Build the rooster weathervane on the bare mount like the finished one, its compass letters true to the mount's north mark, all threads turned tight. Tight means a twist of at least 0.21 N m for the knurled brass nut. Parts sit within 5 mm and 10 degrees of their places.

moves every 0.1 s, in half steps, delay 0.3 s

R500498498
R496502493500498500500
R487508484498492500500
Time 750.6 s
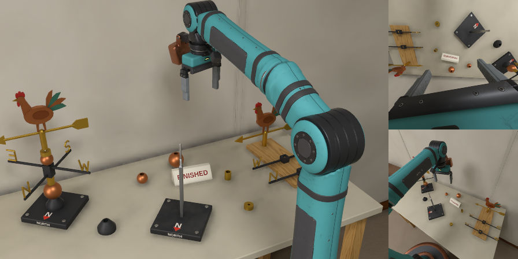C529 R501654580500600500426500433110

R469520469497484497500
R447534449495472495500
R428548434494464492500
R416556423494456492500
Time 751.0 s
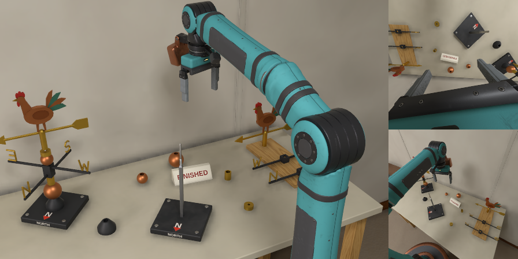C529 R500654579500600499428500431110

R414564416494454490500
R414568414494452490472
R421574412494452490500
R427580412494452490500
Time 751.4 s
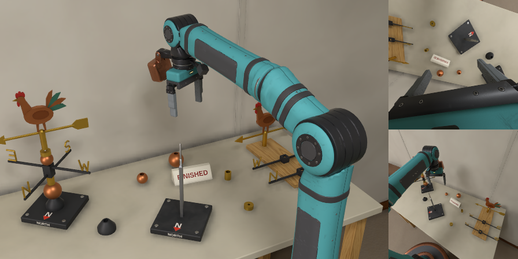C529 R489662569505600497443500418110

R436586412494452490500
R440590413496452491500
R445596414496452491500
R452598414499452489500
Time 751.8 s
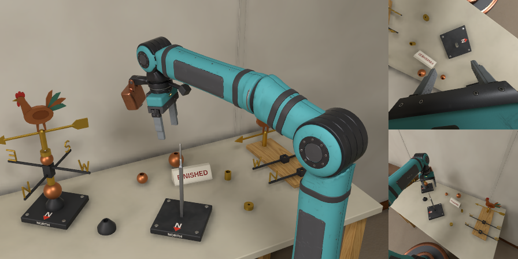C529 R477673557512599496464501407082

R452600420499454489500
R451600426499454489500
R447598441501452490500
R439596454501452490500
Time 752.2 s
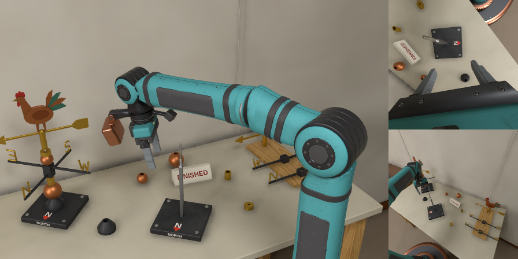C529 R467691542519598499494500400082

R434592469503452488500
R426590483503452488500
R420586498503452488500
R412582513502452490500
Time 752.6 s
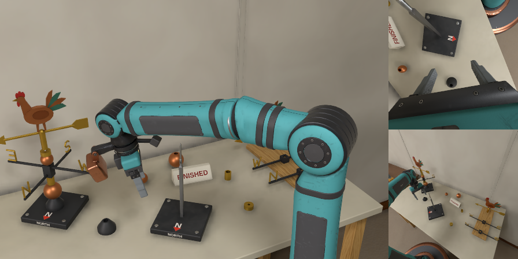C529 R458707532525597506521500402082

R407576526504452491500
R404572536506454491500
R412562540506458493500
R427550535505466495500
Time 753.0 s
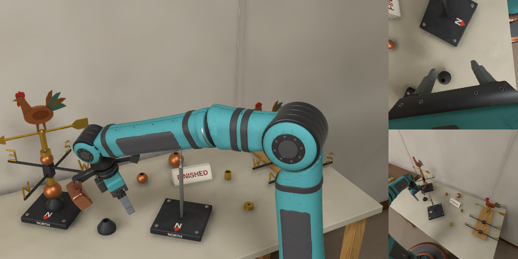C529 R444721532529595515546500411082

R450532525503478497500
R476516514502488499500
hold
R500498502
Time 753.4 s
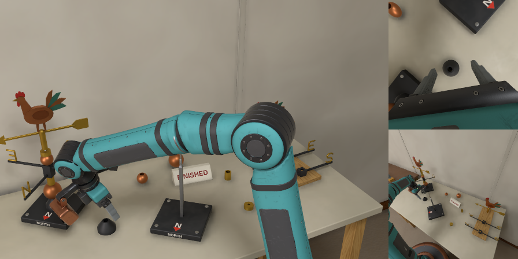C529 R430731538529593524565500424082

hold
hold
hold
hold
R504496501
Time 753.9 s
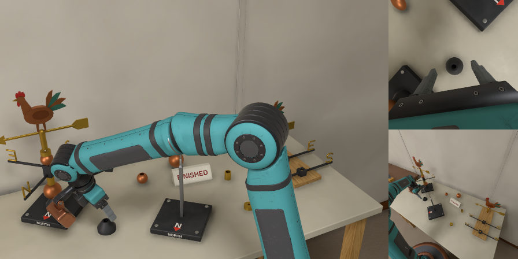C529 R428733539528592526567500426082

R504494501
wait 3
R502500500
R502518500
R502540500
R500560500
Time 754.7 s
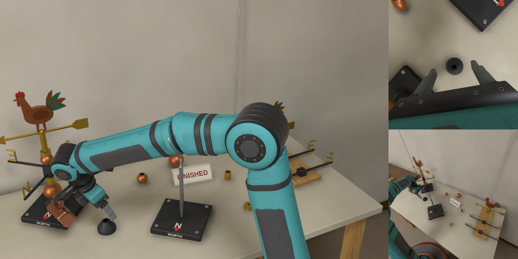C529 R428732539528592526567500426082

R500570498
R500566498
R502554499
R502534499
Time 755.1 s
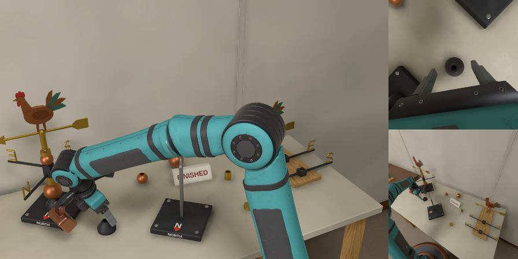C529 R428739540529592526567500426082

hold
hold
hold
R502498500500500500460
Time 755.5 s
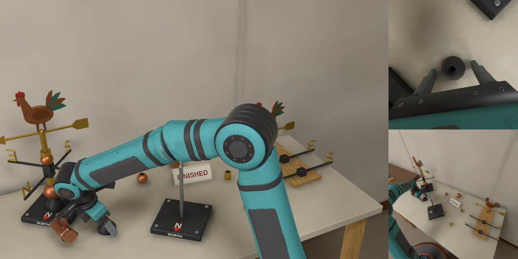C529 R428748539529592526567500426082

R502498500500500500460
R502498500500500500460
R502498500500500502460
R502498500500500502490
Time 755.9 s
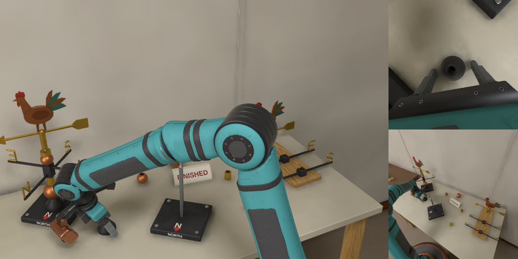C529 R428748539529592526567500426070

R502498500500500500490
R502498500500500500490
hold
hold
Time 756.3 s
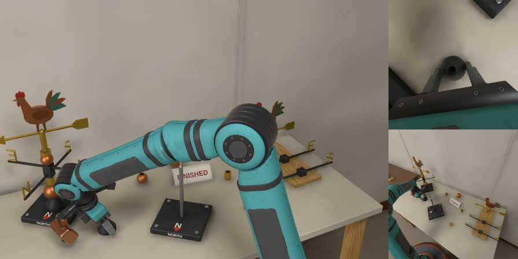C529 R428748539528592526567500426057

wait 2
R508472500
R515444500500498500500
R533410498500496500500
R552390499500494500500
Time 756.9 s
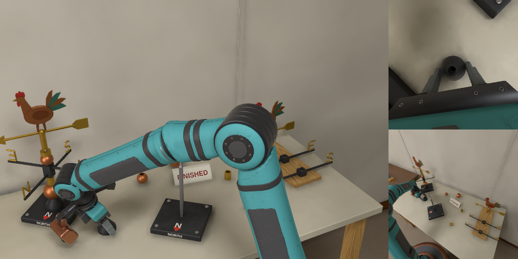C529 R428748539528592526567500426057

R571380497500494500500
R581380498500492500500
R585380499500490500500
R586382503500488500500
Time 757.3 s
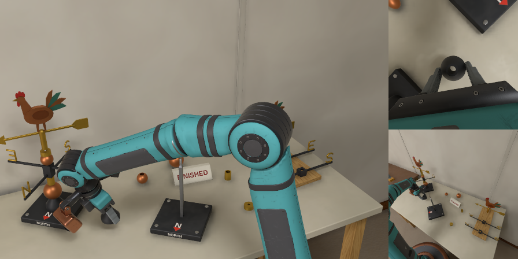C529 R433735539528592526569500428057

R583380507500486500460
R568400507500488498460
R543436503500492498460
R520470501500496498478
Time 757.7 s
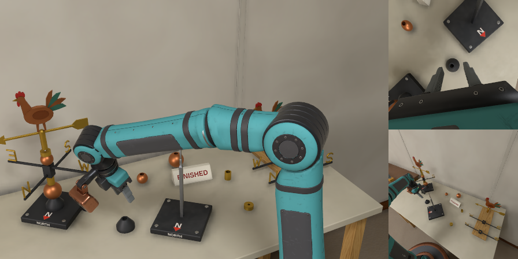C529 R446716539526593528573500432047

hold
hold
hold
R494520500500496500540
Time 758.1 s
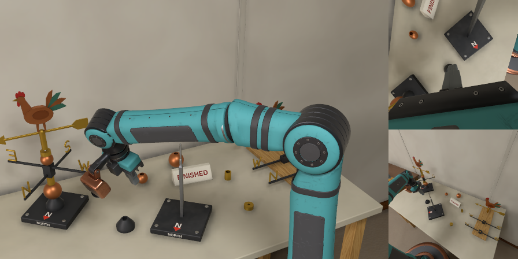C529 R453706540525592529576500436000

R485544502500490500540
R472578505500482500540
R465598508500478500540
R461610507500476500536
R462610505500476502500
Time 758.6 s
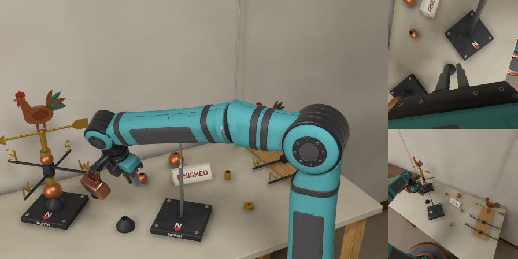C529 R452708540524592530578500437027

R466592504500478502500
R477570502501484502500
R487542501501490502500
hold
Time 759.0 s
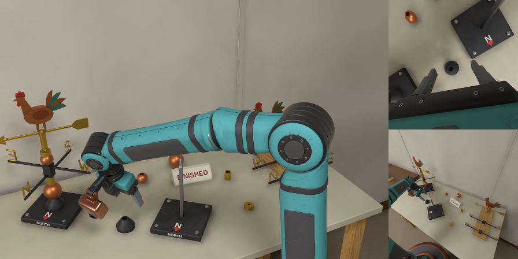C529 R446725542521592532585499447082

R498504500
hold
hold
R502498500
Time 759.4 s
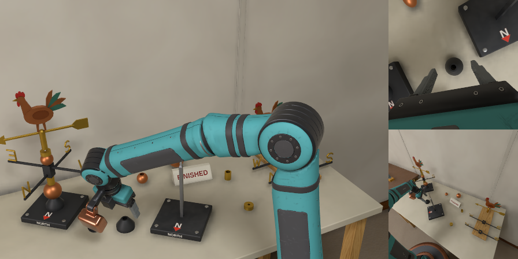C529 R442735542518592534589500454082

R502500500
R502516500
R502534500
R500552500
R500560500498500500500
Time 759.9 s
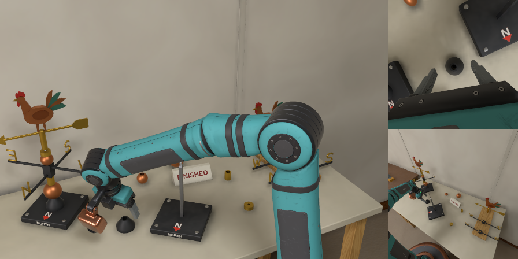C529 R442735542517592534589501454082

R502558499
R502546499
R502530499
hold
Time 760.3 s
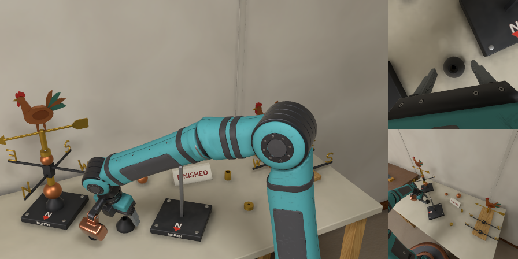C529 R442743542518592534589500454082

hold
hold
R502498500500500500460
R502498500500500500460
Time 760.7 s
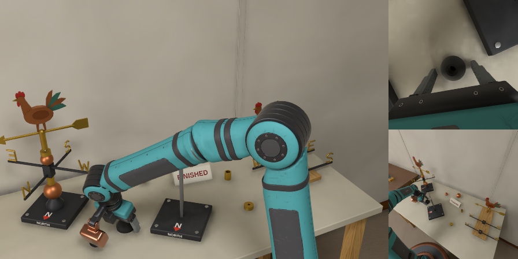C529 R442749542518593533589500454082

R502498500500500500460
R502496499500500500460
R502496499500500500490
R502496499500500500490
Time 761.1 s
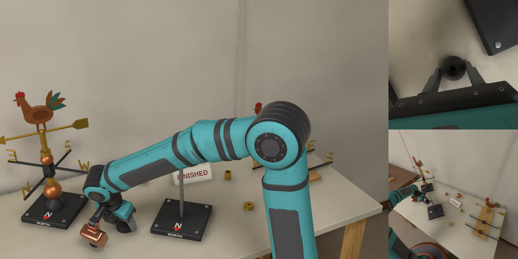C529 R442749542518593533589500454057

R502498500500500500490
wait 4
R504468499
R508438500
R518400502
R530376503
R540362506
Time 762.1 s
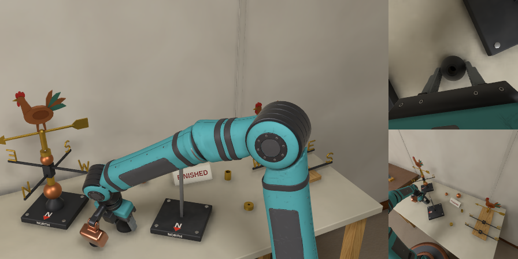C529 R442747542518592533589499454057

R548356506
R552356507
R554356507
R556358508
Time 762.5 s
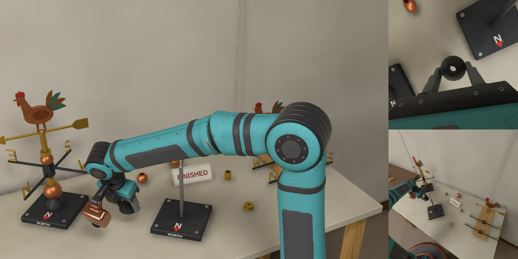C529 R446728542518593533589500454057

R558360506502498500500
R564362508
R568362509
R576368511500498498500
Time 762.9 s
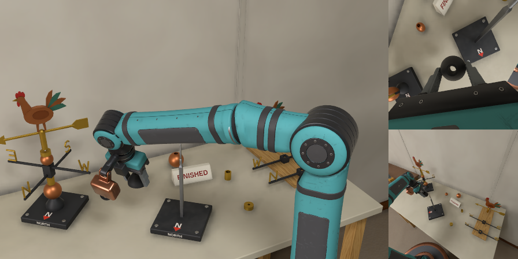C529 R455705544517593533589500454057

R583378513500498498500
R597402516500496498500
R605428516500494498500
R597464514500494500500
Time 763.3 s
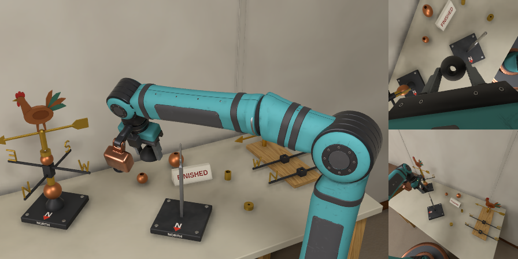C529 R466683545517593534589500455057

R582492510
R552504505502498500500
hold
hold
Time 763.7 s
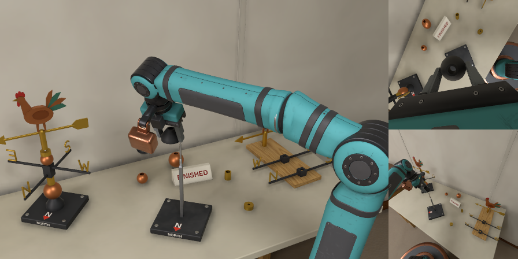C529 R481673548516593534591500458057

hold
hold
hold
hold
R500498498
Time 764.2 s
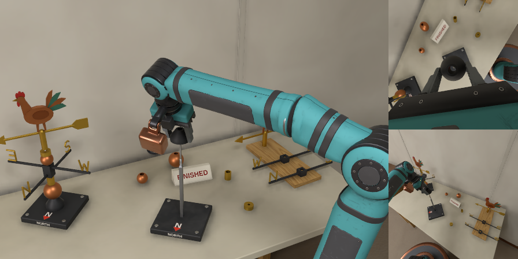C529 R486674549516592535591500459057

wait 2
R500512498
R502528499
R502540499
R502544499
R500542498
R500542498
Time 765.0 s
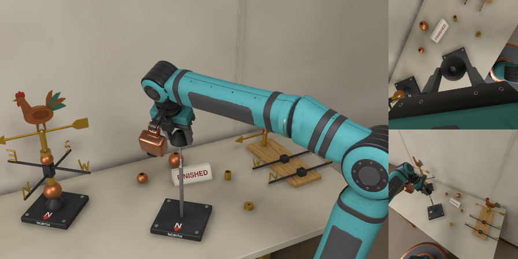C529 R486676549516592535591500459057

R500540498
R502538499
R502526499
hold
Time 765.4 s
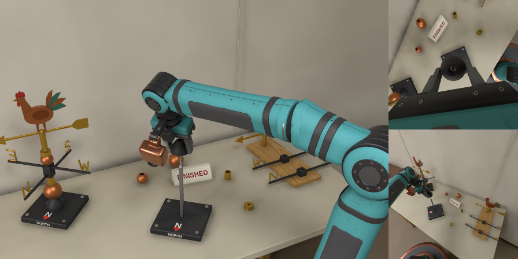C529 R486684549516592535591500459057

hold
hold
hold
R502502499498500500500
